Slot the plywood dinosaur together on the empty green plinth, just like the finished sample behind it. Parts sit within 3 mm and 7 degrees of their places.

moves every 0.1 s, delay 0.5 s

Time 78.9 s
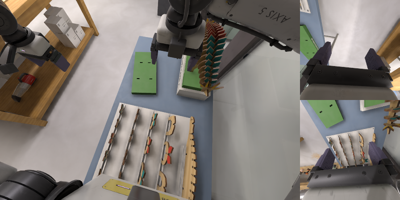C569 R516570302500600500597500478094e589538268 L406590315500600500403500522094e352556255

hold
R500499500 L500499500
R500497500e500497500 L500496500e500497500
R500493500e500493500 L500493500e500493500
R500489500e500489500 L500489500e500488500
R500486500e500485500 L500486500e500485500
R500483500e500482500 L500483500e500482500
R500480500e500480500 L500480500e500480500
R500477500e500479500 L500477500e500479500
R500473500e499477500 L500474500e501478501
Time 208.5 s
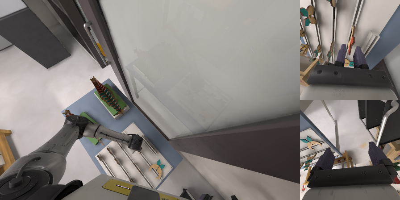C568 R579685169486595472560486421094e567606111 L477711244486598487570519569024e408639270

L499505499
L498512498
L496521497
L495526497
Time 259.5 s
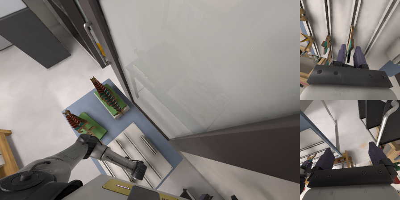C568 R579685169485595472560486421094e567606111 L478724208485598487572520566024e415652247

hold
hold
hold
hold
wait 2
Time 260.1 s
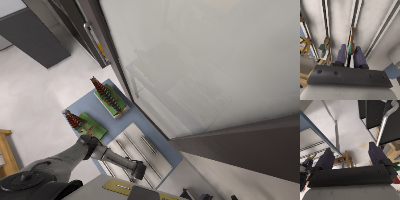C568 R579685169485595472560486421094e567606111 L478725207485598487572520566024e415652246

hold
hold
hold
L500494501
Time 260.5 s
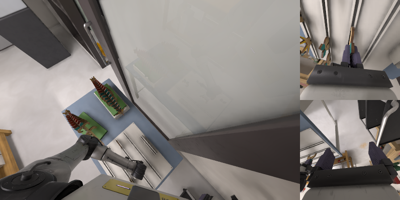C568 R579685169485595472560486421094e567606111 L478725207486598487572520567006e415652246

L501488502
L501478503
L500469504500499500500
L494460508501496500500e486493512
L486456513502492500500
L477457519503488501500
L470462522503484501500
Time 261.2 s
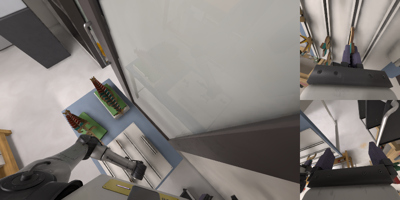C568 R579685169485595472560486421094e567606111 L478722208486598487572520566006e414652247

L465470525504482501500
L463477525504482501500
L462483525504482501500
L462487525504481501500
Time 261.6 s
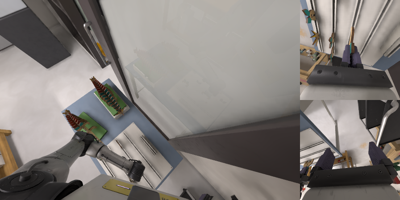C568 R579685169485595472560486421094e567606111 L475705212487598487567518572006e405647252

L462490525503481501500
L462492524503482500500
L462494524503482500500
L462495524503482500500
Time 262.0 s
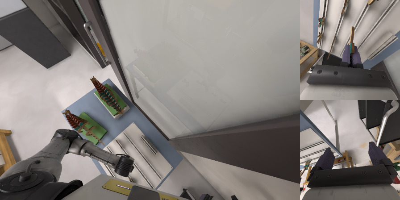C568 R579685169485595472560486421094e567606111 L462693221488599489549515586006e391640253

L463496524503482500500
L462497524503482500500
L462497524503481500500
L462497524503481500500
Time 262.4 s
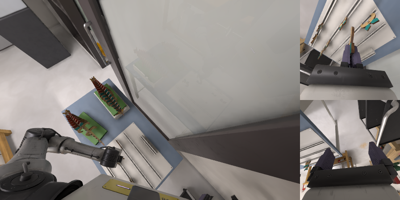C568 R579685169485595472560486421094e567606111 L444688233491599491520511597006e369621253

L462497524503482500500
L462497524503482499500
L463497524503482499500
L463496524502481499500
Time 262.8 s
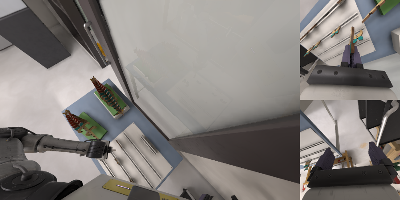C568 R579685169485595472560486421094e567606111 L430687242493599493497507600006e359608251

L463497524502481499500
L462497524502482499500
L462498524502482499500
L462498524502482499500
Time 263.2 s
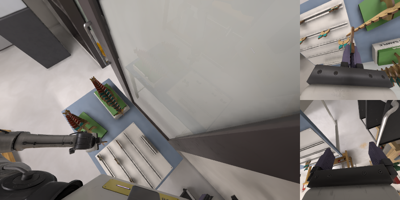C568 R579685169485595472560486421094e567606111 L412686253495600496467502594006e350587249

L462499524502481499500
L463501523502482499500
L470507519501485499500
L478512514501490500500
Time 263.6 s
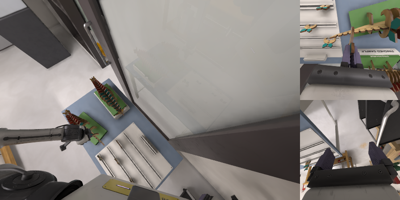C568 R579685169485595472560486421094e567606111 L396684263498600497442501582006e347574248

L489514507500495500500
L497513502500498500500
L500508500
L501503499
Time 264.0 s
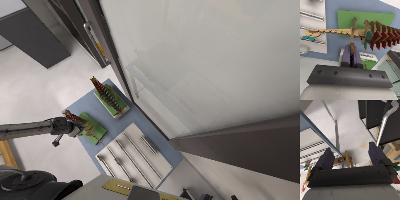C568 R579685169485595472560486421094e567606111 L382684272500600500425500566006e346569247

hold
hold
L500507500500500500508
L499514500
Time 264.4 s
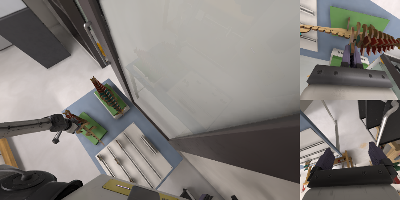C568 R579685169485595472560486421094e567606111 L376690276500600500418500558006e347573248

L500516499
L500512499
L500510500
L500510500
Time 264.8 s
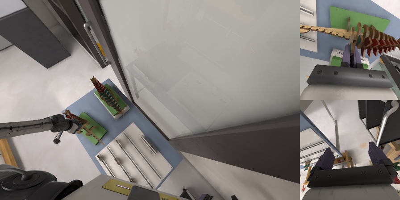C568 R579685169485595472560486421094e567606111 L376690276500600500418500558006e347574248

L499510500
L500509500
L500508500
L500507500
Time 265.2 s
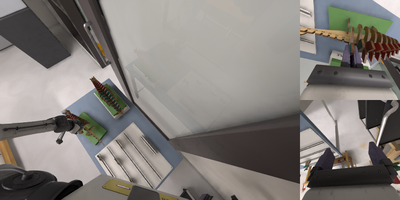C568 R579685169485595472560486421094e567606111 L376696276500600500418500558006e348579248

L500505500
hold
hold
hold
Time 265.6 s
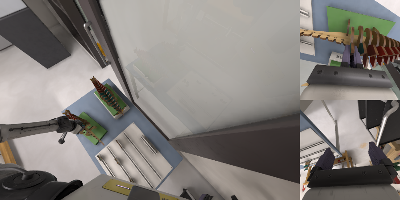C568 R579685169485595472560486421094e567606111 L376700276500600500418500558006e349582249

L500501500500500500510
L500501500500500500507
hold
hold
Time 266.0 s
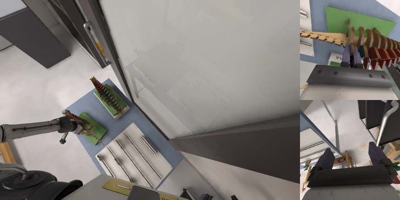C568 R579685169485595472560486421094e567606111 L376702276500600500418500558006e349583249

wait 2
L500497500
L500492500
L500482500
L501471500
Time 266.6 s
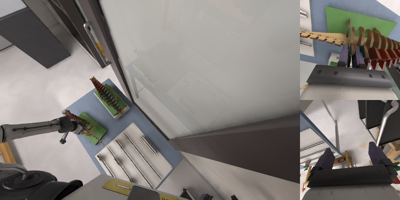C568 R579685169485595472560486421094e567606111 L376702276500600500418500558013e349584249

L505468498499504501500
L513475495499510501500
L521486492499516501500
L524496491498518501500
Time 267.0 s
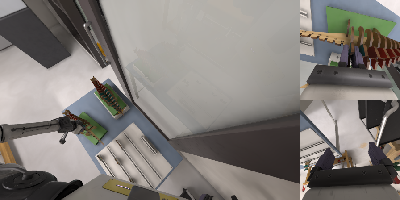C568 R579685169485595472560486421094e567606111 L376701276500600500418500558013e349582249

L524502491498519501500
L525505491498519501500
L524506491498520501500
L525506491498520501500
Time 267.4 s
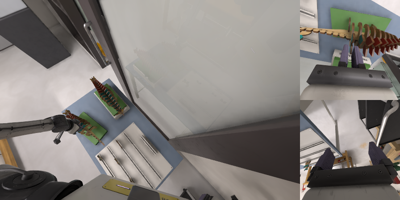C568 R579685169485595472560486421094e567606111 L380688274499600500424500565013e347573247

L524507491498519501500e506518508
L525508490497519501500e507520508
L524508492497519500511
L524508490497519500500
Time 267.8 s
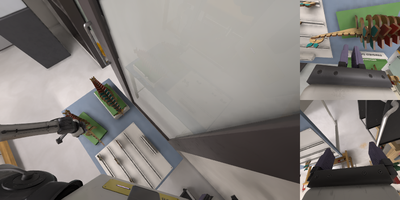C568 R579685169485595472560486421094e567606111 L389689271497600497442500582013e348577248

L524508490498519500500
L525508491498519501500
L524508491497519501500
L525508491497519500500
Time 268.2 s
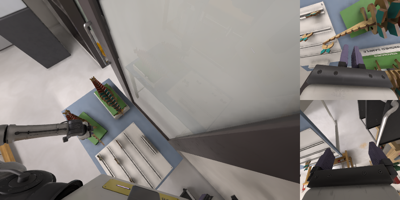C568 R579685169486595472560486421094e567606111 L401692267494600495472503596013e351587251

L524508491496519500500
L524509491496519500500
L524509491497519500500
L525509490497519499500
